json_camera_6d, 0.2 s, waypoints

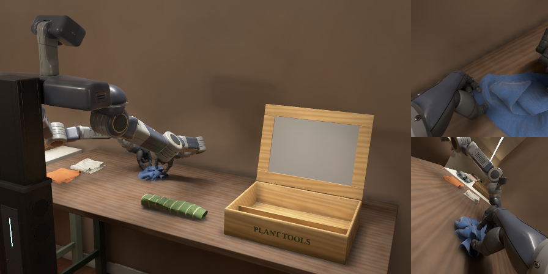R -214 152 2043, -40 82 41, -80 -53 29, 15, tips 15 26 125, 16 68 126, 6 44 74, -10 40 66, -21 40 60. L -301 154 2173, 24 97 8, -58 21 -79, 17, tips 15 -25 124, 15 -69 125, 7 -44 73, -10 -40 65, -21 -39 59. Base. Camera 1538, 2 -97 -25
{"right": {"position": [-0.214, 0.152, 2.043], "rotation": [-0.456, 0.215, -0.864, -0.798, -0.529, 0.289], "gripper": 0.015, "thumb": [0.015, 0.026, 0.125], "index": [0.016, 0.068, 0.126], "middle": [0.006, 0.044, 0.074], "ring": [-0.010, 0.040, 0.066], "little": [-0.021, 0.040, 0.060]}, "left": {"position": [-0.301, 0.154, 2.173], "rotation": [0.782, -0.143, -0.606, -0.575, 0.208, -0.791], "gripper": 0.017, "thumb": [0.015, -0.025, 0.124], "index": [0.015, -0.069, 0.125], "middle": [0.007, -0.044, 0.073], "ring": [-0.010, -0.040, 0.065], "little": [-0.021, -0.039, 0.059]}, "base": [0.000, 0.000, 0.000]}

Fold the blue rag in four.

{"right": {"position": [-0.214, 0.151, 2.043], "rotation": [-0.456, 0.215, -0.864, -0.798, -0.529, 0.289], "gripper": 0.015, "thumb": [0.015, 0.026, 0.125], "index": [0.015, 0.067, 0.125], "middle": [0.006, 0.044, 0.074], "ring": [-0.010, 0.040, 0.066], "little": [-0.021, 0.039, 0.059]}, "left": {"position": [-0.301, 0.155, 2.174], "rotation": [0.783, -0.143, -0.606, -0.575, 0.209, -0.791], "gripper": 0.008, "thumb": [0.016, -0.031, 0.123], "index": [0.016, -0.063, 0.124], "middle": [0.007, -0.044, 0.071], "ring": [-0.010, -0.040, 0.063], "little": [-0.021, -0.039, 0.056]}, "base": [0.000, 0.000, 0.000]}
